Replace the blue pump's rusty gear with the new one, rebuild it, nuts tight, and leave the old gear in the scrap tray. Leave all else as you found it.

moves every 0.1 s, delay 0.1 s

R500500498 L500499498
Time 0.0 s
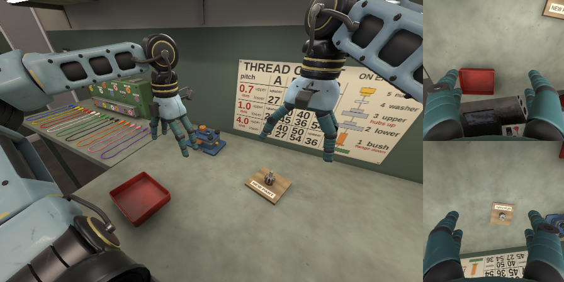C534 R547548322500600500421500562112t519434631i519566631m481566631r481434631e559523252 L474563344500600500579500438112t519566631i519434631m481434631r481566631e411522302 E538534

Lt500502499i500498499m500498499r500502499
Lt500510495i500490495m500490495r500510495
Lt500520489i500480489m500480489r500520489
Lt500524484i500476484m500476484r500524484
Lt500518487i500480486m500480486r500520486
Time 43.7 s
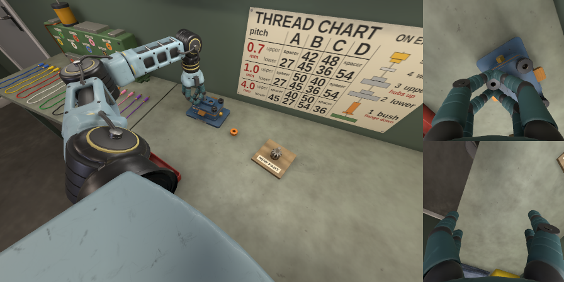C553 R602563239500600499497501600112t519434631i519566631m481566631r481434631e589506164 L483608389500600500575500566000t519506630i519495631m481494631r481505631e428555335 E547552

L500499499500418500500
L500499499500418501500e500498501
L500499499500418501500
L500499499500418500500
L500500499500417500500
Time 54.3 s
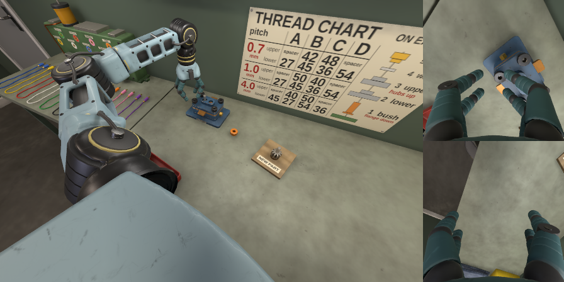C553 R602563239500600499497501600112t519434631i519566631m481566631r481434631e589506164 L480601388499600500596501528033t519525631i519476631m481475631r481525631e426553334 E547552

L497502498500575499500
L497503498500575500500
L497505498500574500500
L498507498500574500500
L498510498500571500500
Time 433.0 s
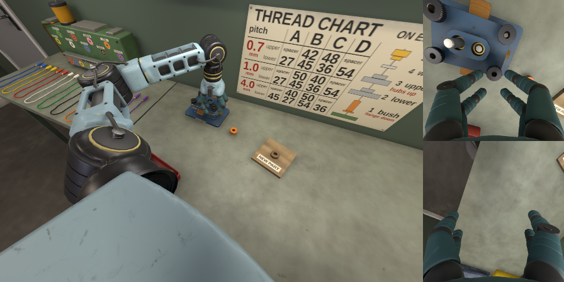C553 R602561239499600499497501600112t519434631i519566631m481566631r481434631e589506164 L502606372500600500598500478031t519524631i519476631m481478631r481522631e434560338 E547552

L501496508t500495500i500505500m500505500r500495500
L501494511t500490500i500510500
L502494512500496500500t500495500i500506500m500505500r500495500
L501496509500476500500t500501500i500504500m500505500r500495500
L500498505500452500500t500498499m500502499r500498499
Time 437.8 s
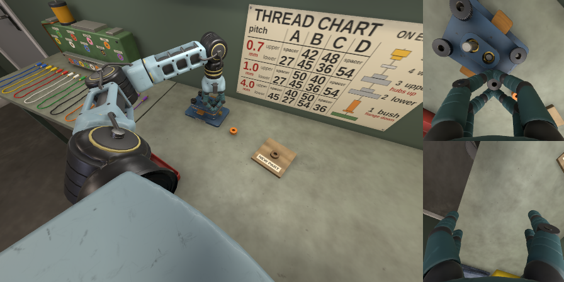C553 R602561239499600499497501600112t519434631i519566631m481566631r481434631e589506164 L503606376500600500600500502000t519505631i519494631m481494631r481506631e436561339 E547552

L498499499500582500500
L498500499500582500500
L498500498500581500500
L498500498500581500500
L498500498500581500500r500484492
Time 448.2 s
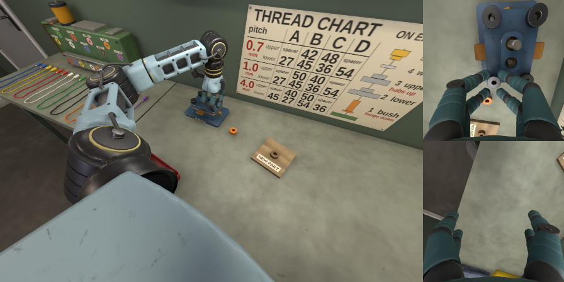C553 R602561239499600499497501600112t519434631i519566631m481566631r481434631e588506164 L503605376500600500542500591010t518514631i519487631m481487631r481513631e437562339 E547552

L499499499500417500500t500499500
L500500499500418500500
L500500499500418501500
L500500499500418500500
L499501499500418500500
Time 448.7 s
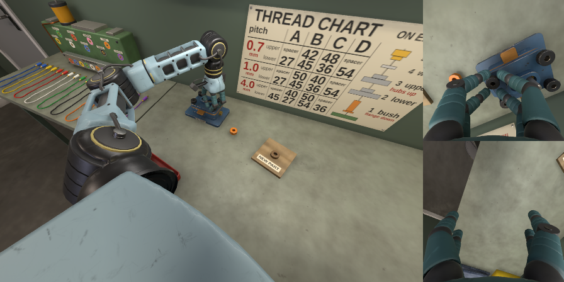C553 R602561239499600499497501600112t519434631i519566631m481566631r481434631e589506164 L503606376500600500429500570009t518513631i519487631m481487631r481513631e437562339 E547552

L499502499500418500500e500500500
L499503499500422500500t500495500i500505500m500505500r500495500
L499503499500443500500
L500503499500467500500t500495500i500505500m500505500r500497501
Lt500495500i500505500m500501500r500496500
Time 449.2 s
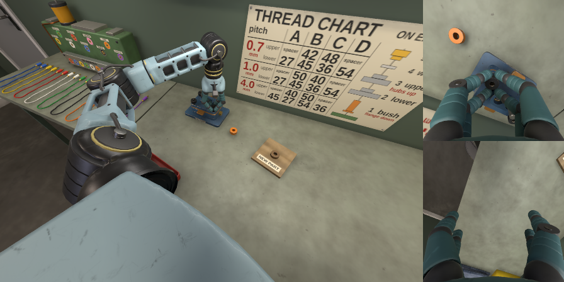C553 R602561239499600499497501600112t519434631i519566631m481566631r481434631e589506164 L503607376500600500401500487000t518508631i519492631m481490631r481508631e437562339 E547552

Lt500499500i500501500m500502500r500499500
Lt500496498i500507497m500508497r500493497
Lt500491496i500514494m500515494r500487494
Lt500491496i500515493m500515493r500486494
Lt500493497i500511495m500512495r500490495
L498499499500504500500m500511495
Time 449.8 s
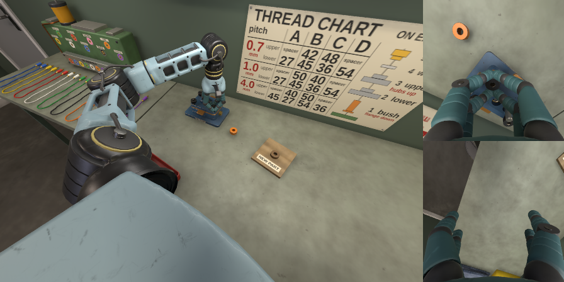C553 R602561239499600499497501600112t519434631i519566631m481566631r481434631e589506164 L503607376500600500401500483000t518505630i519494631m481493631r481505630e437563339 E547552

L498499499500524500500
L498499499500548500500
L499500499500568500500
L499500499500577500500t500493497i500512494m500512494r500490495
L499499499500581500500t500492496i500514493m500514493r500488494
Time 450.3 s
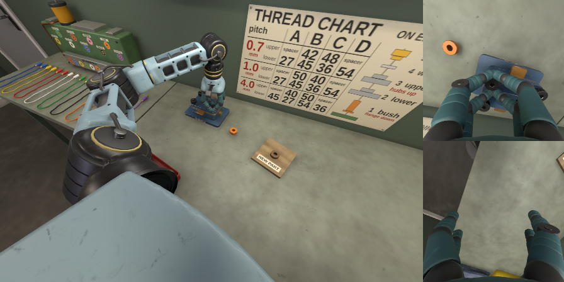C553 R602561239499600499497501600112t519434631i519566631m481566631r481434631e589506164 L503607376500600500409500542000t518505630i519494631m481493631r481505630e437562339 E547552

L499499498500582500500t500491495i500515492m500515492r500486493
L499499498500582500500i500516492m500516492
L498499498500582500500
L498499498500582500500
L498499498500582500500
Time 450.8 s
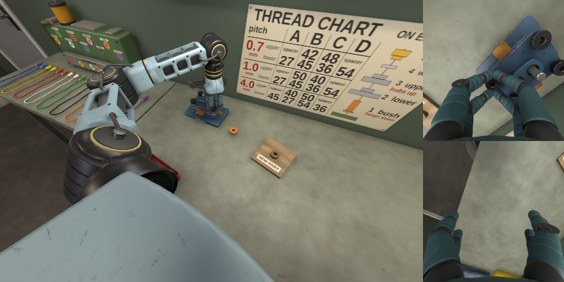C553 R602561239499600499497501600112t519434631i519566631m481566631r481434631e588506164 L503607376500600500497500600000t518505630i519494631m481494630r481505630e436562339 E547552

L498499498500582500500
L497499498500582500500m500512493
L497499499500583500500
L497499499500583500500
L497499499500582500500
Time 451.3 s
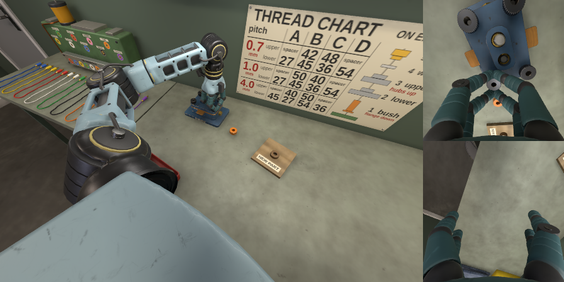C553 R602561239499600499497501600112t519434631i519566631m481566631r481434631e588506164 L503607376500600500583500556000t519506630i519495631m481497629r481505630e436562339 E547552

L498499499500582499500
L498500499500582499500r500485492
L498500499500582499500m500512494
L498500499500582500500
L499499499500582500500
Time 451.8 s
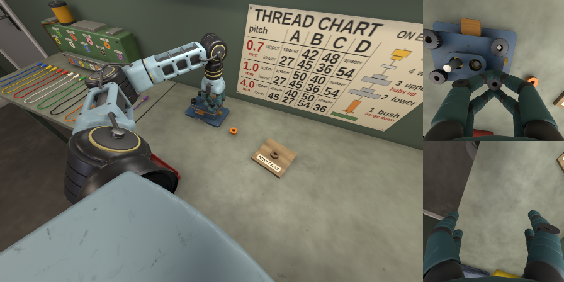C553 R602561239499600499497501600112t519434631i519566631m481566631r481434631e589506164 L503607376500600500581500441000t519506630i519495631m481496630r481507631e436561339 E547552

L499499498500582500500
L499499497500583500500
L498499497500583500500
L498500497500583500500i500515492r500484492
L498500497500582500500t499495498i500510495m500508496r500489495
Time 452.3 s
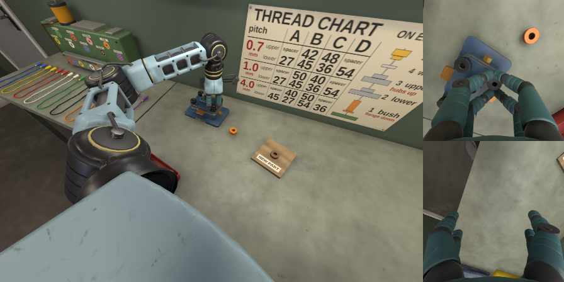C553 R602561239499600499497501600112t519434631i519566631m481566631r481434631e588506164 L503607376500600500482500402000t519505630i519494631m481496630r481507631e436561339 E547552

L497500498500578500500t499502500i500500498m500498499r500499498
L497499498500557500500t500507501i500494500m500492501r500506500
L498499499500533500500t500508501i500494500m500492501r500506500
L499499500500514500500t500507501i500495500
L499500500t500503500i500497500m500494501
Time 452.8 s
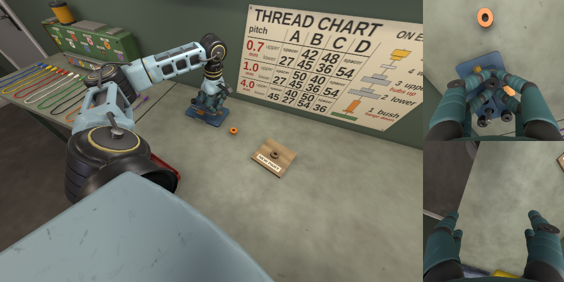C553 R602561239499600499497501600112t519434631i519566631m481566631r481434631e589506164 L503607376500600500422500437010t519513631i519487631m481491630r481512631e436561339 E547552

Lm500494502
Lt500499500m500493502
L500500500500496500500
L500497500500475500500i500501500m500492503
L500495500500451500500m500492503e503497502
